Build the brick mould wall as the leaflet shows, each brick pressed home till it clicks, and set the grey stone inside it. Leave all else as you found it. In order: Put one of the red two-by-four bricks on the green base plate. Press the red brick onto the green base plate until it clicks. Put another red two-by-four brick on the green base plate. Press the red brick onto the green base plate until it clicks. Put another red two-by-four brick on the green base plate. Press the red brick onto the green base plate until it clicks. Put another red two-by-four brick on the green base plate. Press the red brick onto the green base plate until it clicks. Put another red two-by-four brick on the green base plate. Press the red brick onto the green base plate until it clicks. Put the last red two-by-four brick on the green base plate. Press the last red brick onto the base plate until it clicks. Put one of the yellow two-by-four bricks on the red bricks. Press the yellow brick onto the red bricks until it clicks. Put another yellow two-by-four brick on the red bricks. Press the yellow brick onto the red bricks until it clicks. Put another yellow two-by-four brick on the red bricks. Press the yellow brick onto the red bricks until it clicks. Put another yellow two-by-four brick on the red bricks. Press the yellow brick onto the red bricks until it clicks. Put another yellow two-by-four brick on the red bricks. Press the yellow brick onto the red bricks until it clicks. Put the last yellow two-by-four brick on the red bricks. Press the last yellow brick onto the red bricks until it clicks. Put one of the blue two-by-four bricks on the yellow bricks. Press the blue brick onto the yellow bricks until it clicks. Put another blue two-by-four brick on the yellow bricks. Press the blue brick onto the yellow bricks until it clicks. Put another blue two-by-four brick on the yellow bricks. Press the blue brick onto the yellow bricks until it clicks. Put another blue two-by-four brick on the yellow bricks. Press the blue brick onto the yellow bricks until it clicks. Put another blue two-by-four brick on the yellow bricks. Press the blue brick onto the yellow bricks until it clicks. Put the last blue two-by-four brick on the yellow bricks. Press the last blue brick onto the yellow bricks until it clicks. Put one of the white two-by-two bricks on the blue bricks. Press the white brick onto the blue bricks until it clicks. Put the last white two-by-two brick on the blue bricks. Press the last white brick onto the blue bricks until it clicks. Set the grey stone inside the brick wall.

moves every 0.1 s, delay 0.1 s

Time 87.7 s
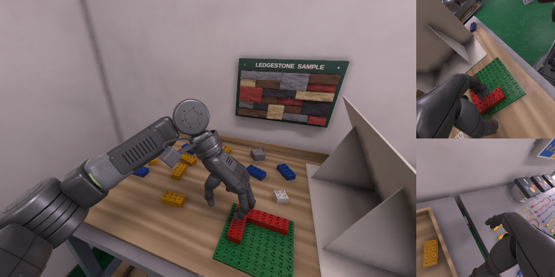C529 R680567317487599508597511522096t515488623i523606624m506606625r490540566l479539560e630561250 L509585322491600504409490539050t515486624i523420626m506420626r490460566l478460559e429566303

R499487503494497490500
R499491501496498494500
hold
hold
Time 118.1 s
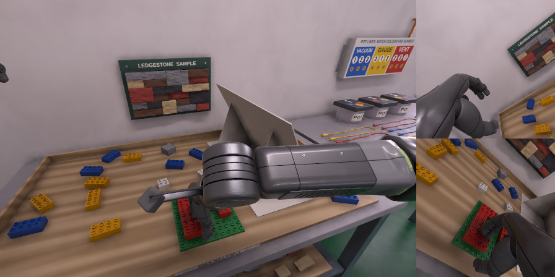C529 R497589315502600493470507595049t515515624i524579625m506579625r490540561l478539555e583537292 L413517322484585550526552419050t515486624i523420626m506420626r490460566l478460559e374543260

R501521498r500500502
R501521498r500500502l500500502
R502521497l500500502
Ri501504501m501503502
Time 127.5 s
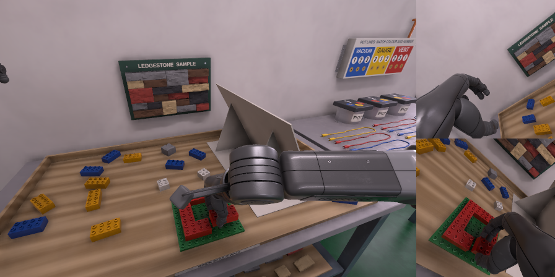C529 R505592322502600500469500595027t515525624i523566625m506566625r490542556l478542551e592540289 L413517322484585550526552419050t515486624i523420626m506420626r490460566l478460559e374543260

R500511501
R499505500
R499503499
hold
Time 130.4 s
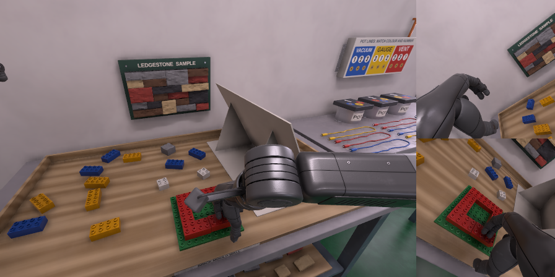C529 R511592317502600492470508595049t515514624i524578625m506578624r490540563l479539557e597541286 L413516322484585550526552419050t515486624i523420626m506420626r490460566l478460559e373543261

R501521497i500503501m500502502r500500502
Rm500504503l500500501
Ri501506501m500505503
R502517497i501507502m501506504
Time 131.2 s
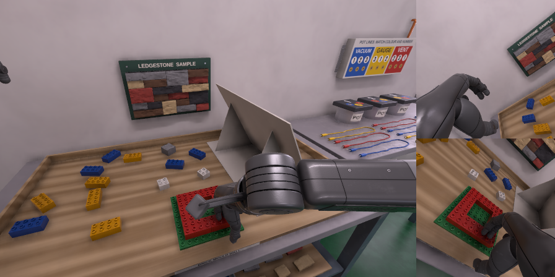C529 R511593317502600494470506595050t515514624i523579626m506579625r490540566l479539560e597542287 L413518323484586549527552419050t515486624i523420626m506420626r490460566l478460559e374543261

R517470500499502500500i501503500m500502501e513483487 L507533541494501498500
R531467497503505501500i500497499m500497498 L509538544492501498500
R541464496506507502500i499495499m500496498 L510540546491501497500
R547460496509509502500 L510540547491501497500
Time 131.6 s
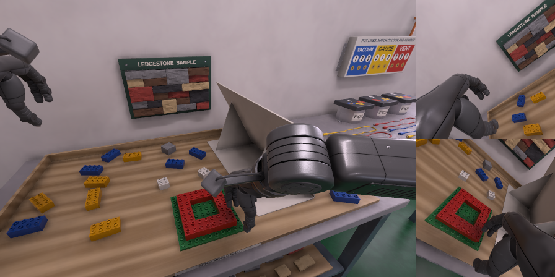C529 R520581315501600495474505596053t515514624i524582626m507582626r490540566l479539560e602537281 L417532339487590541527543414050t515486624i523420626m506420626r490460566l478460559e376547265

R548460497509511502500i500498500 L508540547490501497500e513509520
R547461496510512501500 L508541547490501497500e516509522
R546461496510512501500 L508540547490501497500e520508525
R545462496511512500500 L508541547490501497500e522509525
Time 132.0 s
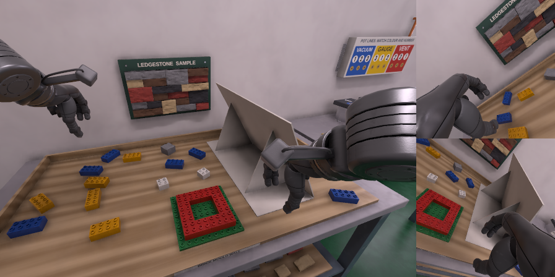C529 R538565315499600509489491599051t515514624i524579625m507580625r490540566l479539560e616534267 L420549358492596527527528408050t515486624i523420626m506420626r490460566l478460559e381551274

R545462497511512500500 L508540547490500497500
R545462497512513500500 L508541548490500497500
R545462497512513499500 L508541547491501497500
R544462496512513498500 L507541547492501498500
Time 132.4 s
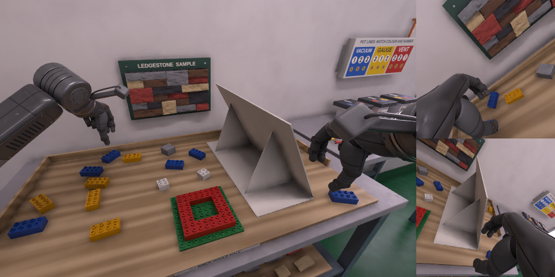C529 R557551315501597525507475597051t515514624i524579625m507580625r490540566l479539560e625534254 L423567377496599512527513405050t515486624i523420626m506420626r490460566l478460559e392555285

R544462496511513498500e511500475 L507542547492501498500
R545461496511512498500 L506539540493501498500
R545461497510512497500 L505532528496500499500
R545461497510511497500 L502520515499500500500
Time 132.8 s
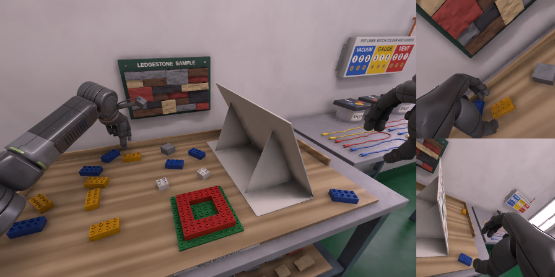C529 R575535314509592539522460589051t515514624i524579625m507580625r490540566l479539560e629534243 L426583394500600501526501403050t515486624i523420626m506420626r490460566l478460559e409557296

R544461497509510497500 L500509506500500500500
R540464497507508497500
R532471497505507498500
R520482498504504498500
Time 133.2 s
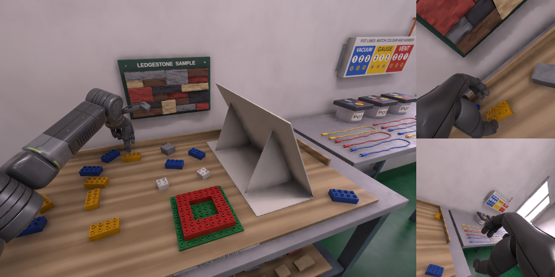C529 R593520313518587547531450581051t515514624i524579625m507580625r490540566l479539560e631536238 L426587397500600500526500403050t515486624i523420626m506420626r490460566l478460559e414558299

R508491499502502499500
hold
hold
R499499499
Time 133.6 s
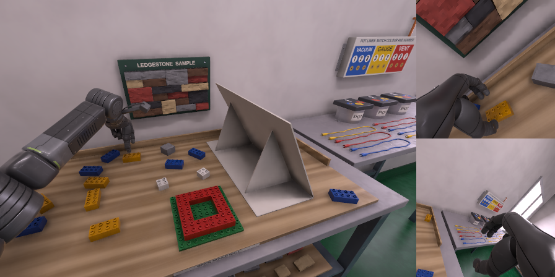C529 R596517313520585548533448579051t515514624i524579625m507580625r490540566l479539560e632536237 L426587397500600500526500404050t515486624i523420626m506420626r490460566l478460559e414558299

hold
hold
R498499499
hold
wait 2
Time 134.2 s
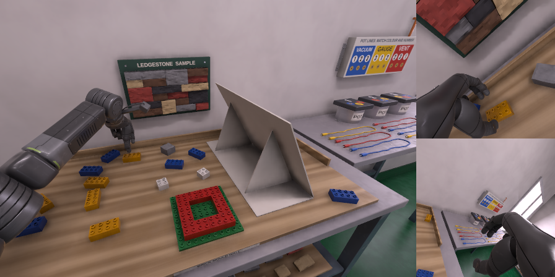C529 R596517313520585548533448579051t515514624i524579625m507580625r490540566l479539560e631536237 L426587397500600500526500404050t515486624i523420626m506420626r490460566l478460559e414558299

R499499499 L499511497500503500500t500498500i500503500m500503500
L498522496500506499500t500496500i500505500m500505500
L497527497t500496500i500505500m500505500
L498522499t500496500i500506500m500505500
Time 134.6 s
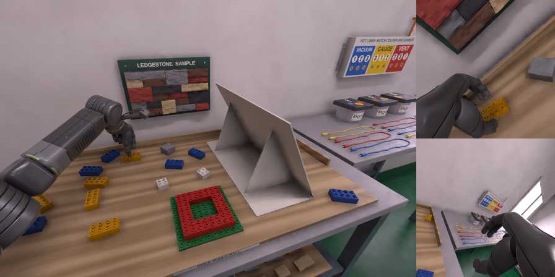C529 R596517313520585548533448579051t515514624i524579625m507580625r490540566l479539560e631536237 L426593396500600500522500402044t515483624i523424626m506424626r490460566l478460559e412561298

L500514499t500496500i500506500m500505500e498505499
Re500498497 L500505499t500496500i500506500m500505500e499500499
L500500499t500496500i500507500m500505500
Lt500496500i500506500m500505500
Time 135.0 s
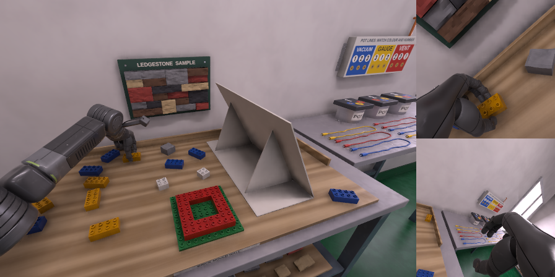C529 R596517313520585548533448579051t515514624i524579625m507580625r490540566l479539560e631535237 L426598396500600500521500402033t515479624i523431626m506430626r490460566l478460559e410564297

Lt500496500i500507500m500505500
L499497499t500501500i500501499m500506500
L499485499t500496499i500504499m500502499
L502471497500501500500t501488498i499506498m500503498r500499498l500500498
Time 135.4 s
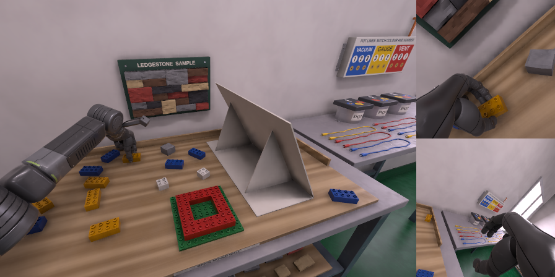C529 R596517313520585548533448579051t515514624i524579625m507580625r490540566l479539560e632535236 L426598396500600500521500402029t515479625i524435626m506435626r490460566l478460559e411563297

L514462490500506500500t501481496i499508498m500505497r500500497
L527467480500511500500r500500497l501500497
L537477473500516500500t501483496i499510497m500507497r500500497
L541490471500519500500r500500497l501499498
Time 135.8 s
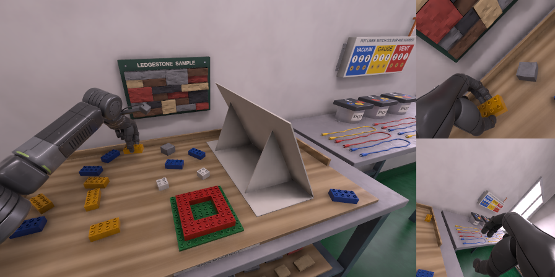C529 R596517313520585548533448579051t515514624i524579625m507580625r490540566l479539560e631535236 L433585391500600500511500401027t515477624i524435626m506434625r490460563l479460557e409559297

L544498471500522500500t502483496r500500497l500499498e490506495
L544499471500523500500r500500497l500500498
R499499499 L542499471500524500500m499507498l500500498
L542500471499525500500r500499497l500499498
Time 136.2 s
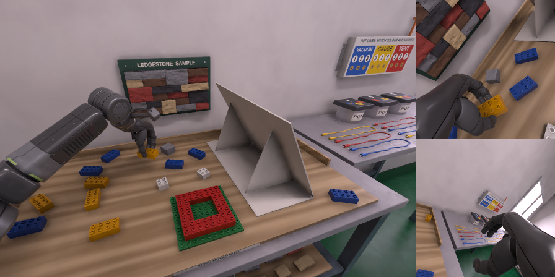C529 R596517314520585548533448579051t515514624i524579625m507580625r490540566l479539560e631535236 L451583380500600501481501402027t515477624i524436626m507435625r490460559l479460554e405561294

L541500472499525499500
L541500473500525499500
L539500473500525500500r499499499l500499498
L540499473500525500500
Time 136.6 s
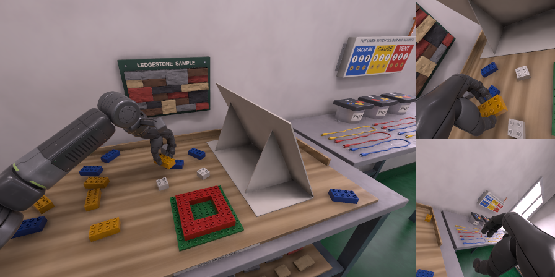C529 R596517314520585548533448579051t515514624i524579625m507580625r490540566l479539560e631535237 L467584369500600500449500414027t515477624i524436626m506435625r490459557l478459552e405564294

L540499472500525500500e511502505
L541500472499524499500r500498499e513501506
L541500472499524499500
L543500471500523500500
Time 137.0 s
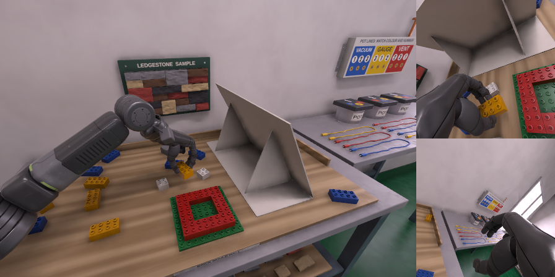C529 R596517314520585548533448579051t515514624i524579625m507580625r490540566l479539560e631535237 L482584359500600500425500434027t515477624i524436626m506435625r490458556l478458551e409566297

L543500471500522500500
L543502470500521500500
L534506476500516499500
L524508482500511499500
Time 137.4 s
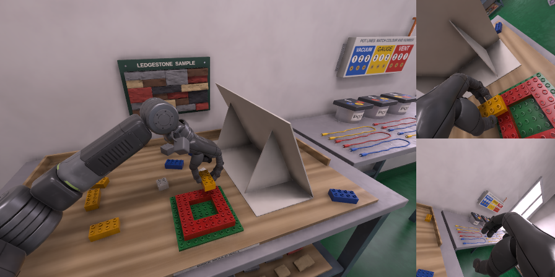C529 R596517314520585548533448579051t515514624i524579625m507580625r490540566l479539560e631535237 L501585347500600500407500463027t515477624i524436626m506435625r490457556l478458550e418567300

L511506491
hold
L499500499500500500500
hold
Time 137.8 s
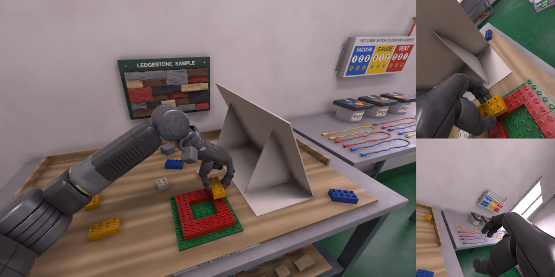C529 R596517314520585548533448579051t515514624i524579625m507580625r490540566l479539560e631535237 L506587343500600500405500470027t515477624i524436626m506435625r490457556l478458550e422569301

hold
Lt503482496
hold
L498498500
hold
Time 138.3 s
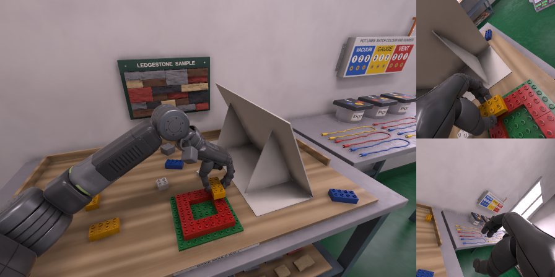C529 R596517314520585548533448579051t515514624i524579625m507580625r490540566l479539560e631535237 L506587343500600500405500470027t516477624i524436626m506435625r490457556l478458550e422569301

hold
hold
L499502500499499500500
L500506500499498500500
L500508500499498500500
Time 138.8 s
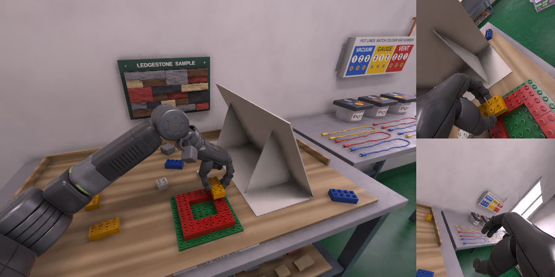C529 R596517314520585548533448579051t515514624i524579625m507580625r490540566l479539560e631535237 L506588344500600499405500469027t516477625i524436626m506435625r490457556l478458550e422569301

L499506500
L499504500
L499503499
hold
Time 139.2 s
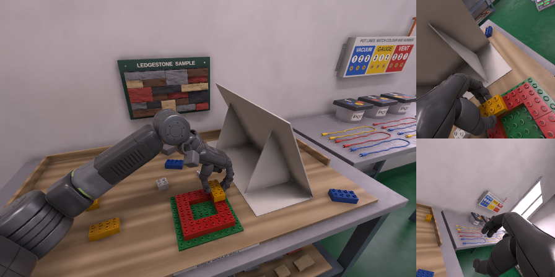C529 R596517314520585548533448579051t515514624i524579625m507580625r490540566l479539560e631535237 L506591344500600499405500468027t516477625i524436626m506435625r490457556l478458550e422571300

L499500499
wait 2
Lt501491498i499505499m500503499
L499499499t500499500i500501500m500501500
L499498499t500501500i500499500m500499500
L499497499t500502500i500498500m500498500
L499492499t500502500i500498500m500498500
L499485499t500502500i500497500m500497500
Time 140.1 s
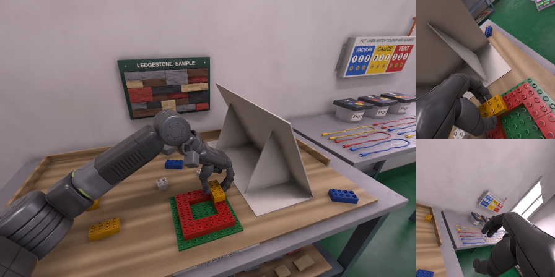C529 R596517314520585548533448579051t515514624i524579625m507580625r490540566l479539560e631535237 L506591344500600499405500468030t516479625i524434626m506433626r490457556l478458550e422571300

L497481498500501504500t500507500i500490500m500491500r500502504l500502503
L493483497499502507500t500508500i500488500m500489500r500501503l500501503
L483490493498502507500t500505500r500502507l501502505
L474498491498501505500r500500504l500501503e483495495
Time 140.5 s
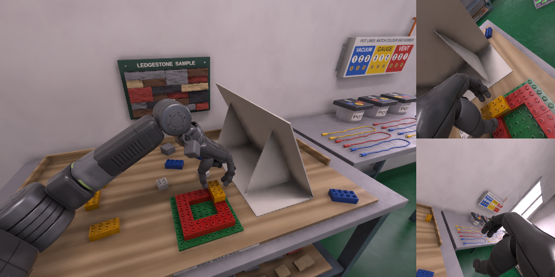C529 R596517314520585548533448579051t515514624i524579625m507580625r490540566l479539560e631535237 L505586344497600499405496468041t516483625i524427626m506427626r490458558l478459552e423566301

L478509493t499499500r500500504l501502503
L489517496500501501500r500500502l501501503
L498522498r500500502
L499523499r500500502
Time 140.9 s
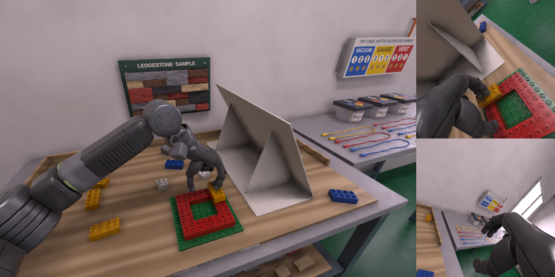C529 R596517314520585548533448579051t515514624i524579625m507580625r490540566l479539560e632535237 L498587342491600497405491470050t515486625i524421626m506421625r490459563l479461557e418567300

L498523499i500498500r500501501l500500501
Li500497500m501497502r500501501l500500501
Li500495500m501496502r500501501
hold
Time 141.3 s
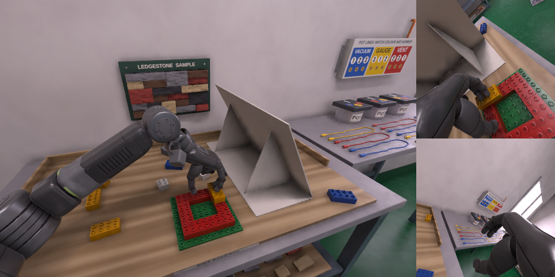C529 R596517314520585548533448578051t515514624i524579625m507580625r490540566l479539560e631536238 L498589343494600499405494470047t515486625i523424625m505423624r490459565l479461559e417569300

Li500494501m502495503
L497508499m502495504
L497489499i500494502m502495504
L490481500i500494502m502495504
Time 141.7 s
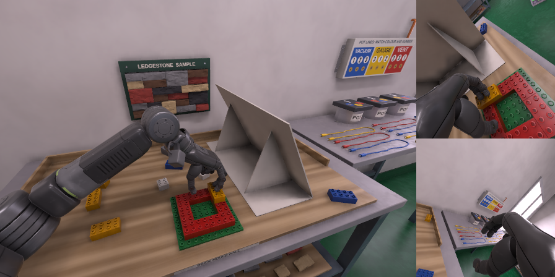C529 R596517314520585548533448579051t515514624i524579625m507580625r490540566l479539560e631536238 L498589342494600499405494470049t515486625i524422625m506422624r490460566l479461559e417569300

L476483500499499502500i500498501
L458492499500499500500i500503500m499502499
L443497499501499499500i500504499m499504498e460502482
L435499501501498498500e456503477
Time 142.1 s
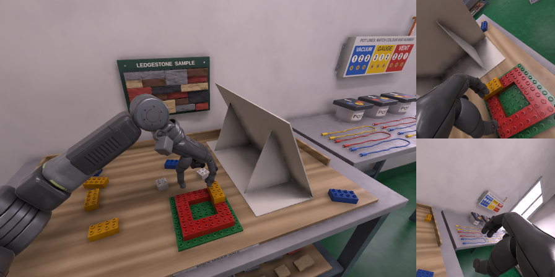C529 R596517314520585548533448579051t515514624i524579625m507580625r490540566l479539560e631535237 L489584342491600497405491470053t515486625i524417626m508417627r490460566l479461559e412566298

L432500502500498498500e457504474
L433500502500498498500e462504473
L434500502501498498500e465503472
L433499502501498498500
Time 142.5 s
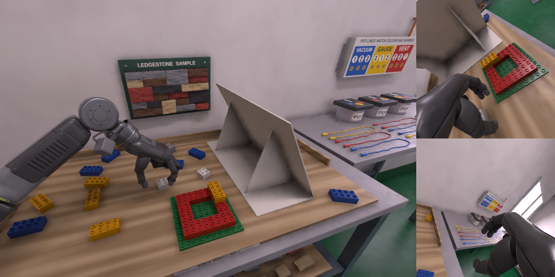C529 R596517314520585548533448579051t515514624i524579625m507580625r490540566l479539560e632535237 L463584343494600498406494467050t515486625i524420625m507420626r490460566l479461559e395568288

L433500501500498498500
L432500501501498498500
L434501501501498498500
L442504501
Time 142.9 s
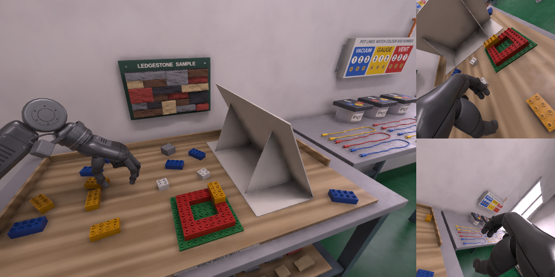C529 R596517314520585548533448579051t515514624i524579625m507580625r490540566l479539560e632535237 L436584344498600499407498464050t515486625i524420625m507420626r490460566l479461559e383569277

L457508501500499499500
L475508500
L489505499
hold
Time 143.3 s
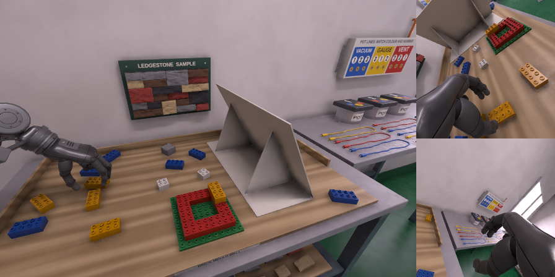C529 R596517314520585548533448579051t515514624i524579625m507580625r490540566l479539560e632535237 L418587345500600500407500463050t515486625i524420625m507420626r490460566l479461559e379569271

hold
hold
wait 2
L502499499
hold
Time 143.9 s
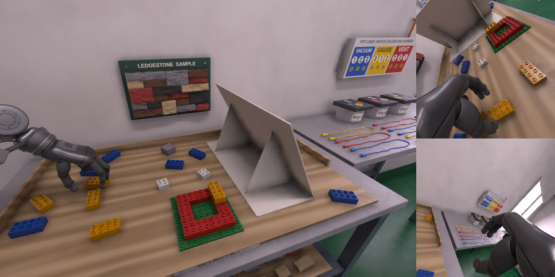C529 R596517314520585548533448579051t515514624i524579625m507580625r490540566l479539560e632535237 L417587345500600500407500463050t515486625i524420625m507420626r490460566l479461559e378570270

hold
hold
L499511498t500498500i500503500m500503500
L498523497t500496500i500505500m500506500e495506492
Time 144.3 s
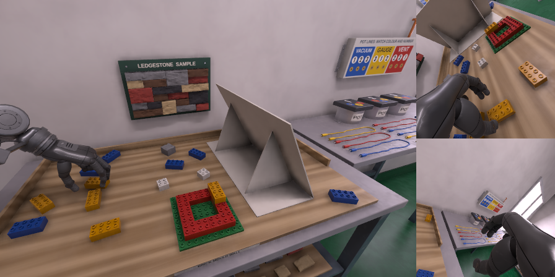C529 R596517314520585548533448579051t515514624i524579625m507580625r490540566l479539560e632535237 L418587345500600500407500463050t515486625i524420625m507420626r490460566l479461559e378570271

L498528497t500496500i500505500e494507490
L499523498t500495500i500505500m500506500
L501514499t500496500i500505500m500506500
L500505499t500495500i500505500m500506500
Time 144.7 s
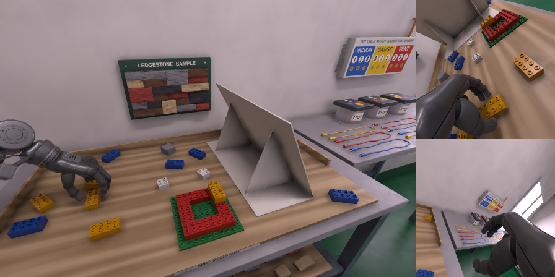C529 R596517314520585548533448579051t515514624i524579625m507580625r490540566l479539560e632535237 L417597344500600500407500463040t515481625i524426626m507427626r490460566l479461559e377572267

L500501499t500495500i500505500m500506500
Lt500495500i500505500m500506500
Lt500498500i500505500m500501500
L500496500t500500499i500506499
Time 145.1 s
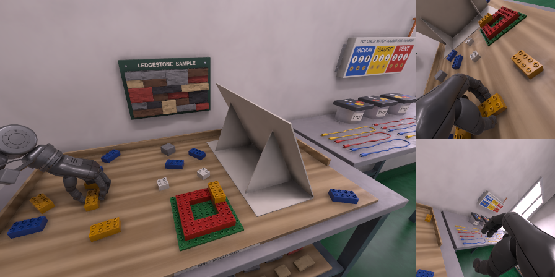C529 R596517314520585548533448579051t515514624i524579625m507580625r490540566l479539560e632535237 L417598344500600500407500463029t515477625i524432626m507433626r490460566l479461559e376573267

L500484499t501492498i500502499m499504498
L503470498t501485497i499504499m499507498r500500497l500499498
L519462495t502480495i499506498m499509497l501500497
L538465493500501499500r500500497l501500497
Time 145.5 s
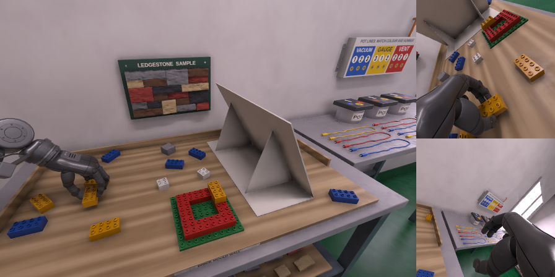C529 R596517314520585548533448579051t515514624i524579625m507580625r490540566l479539560e632535237 L418593344500600500407500463028t515476624i524433625m506434626r490460565l479461559e377571268

L555476491t501483496i499508498r500500497l501499498
L561488489500502500500t501484496m500510496r500500497l501500498e512498516
L565495488r500500497l500500498
L564496489
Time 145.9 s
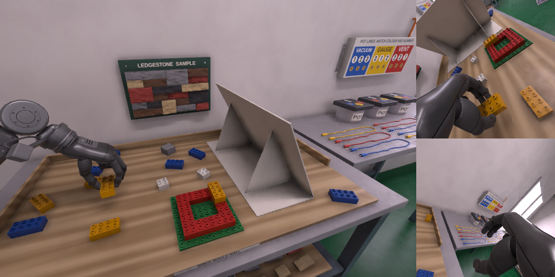C529 R596517314520585548533448579051t515514624i524579625m507580625r490540566l479539560e632535237 L437583341500600500407500464027t515475624i524433625m506434626r490460561l479460555e381569274

L566497488500502499500r500499497l500500498
L565498488
L564498488500502500500
L564497489501502500500r499499498l500499499e532496525
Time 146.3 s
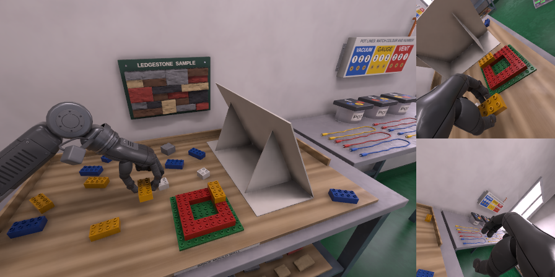C529 R596517314520585548533448579051t515514624i524579625m507580625r490540566l479539560e632535237 L463582336500600500406500466026t515475624i524433625m506434626r490459558l479461553e390570283

L564497489
L564497488500501499500
L564499488500501499500r500499499l500499499
L561500489500502499500
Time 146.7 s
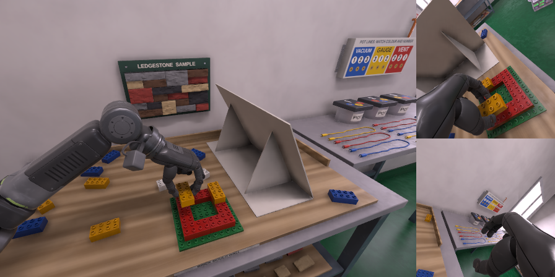C529 R596517314520585548533448579051t515514624i524579625m507580625r490540566l479539560e632535237 L486582333500600500405500468026t515475624i524433625m506434626r490459557l479460552e405568294

L549504491
L533507493
L515505496
L504502498
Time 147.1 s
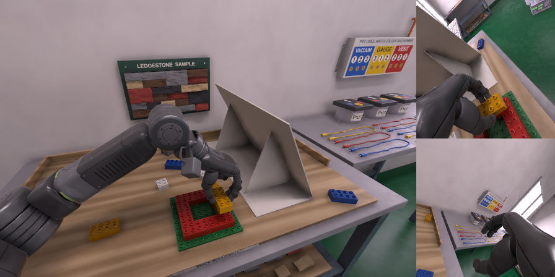C529 R596517314520585548533448579051t515514624i524579625m507580625r490540566l479539560e631535237 L509584328500600500405500470026t515475624i524433625m506434626r490458556l478459551e419568300

hold
hold
hold
hold
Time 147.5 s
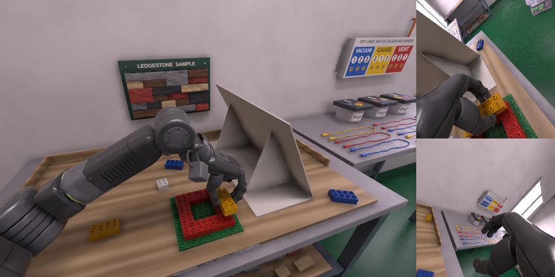C529 R596517314520585548533448579051t515514624i524579625m507580625r490540566l479539560e631535237 L511585328500600500405500470026t515475624i524433625m506434626r490458556l478459551e420569300

hold
L497499499
hold
Lt500484496i499508498r500499500l500499500
hold
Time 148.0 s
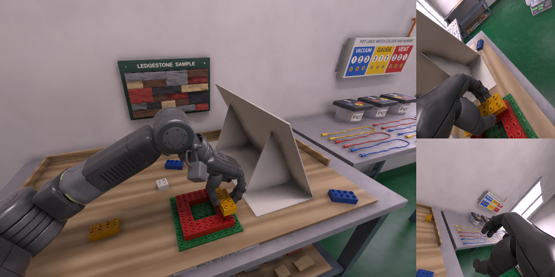C529 R596517314520585548533448579051t515514624i524579625m507580625r490540566l479539560e631535237 L510585328500600500405500470026t515475624i524433625m506434626r490458556l478459551e420569300

hold
L499508499501501499500
L500516500501502498500
L499517500501502499500e495509497
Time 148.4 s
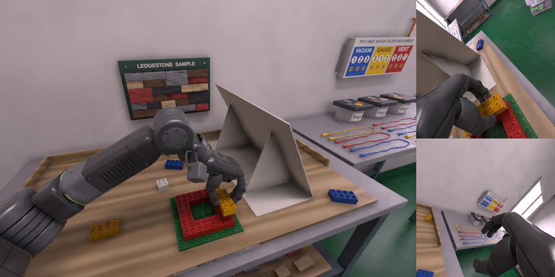C529 R596517314520585548533448579051t515514624i524579625m507580625r490540566l479539560e631535237 L510585328501600500404501470026t515475624i524433625m506434626r490457556l478458551e419570300

L499510501
L498506500
L499504500
hold
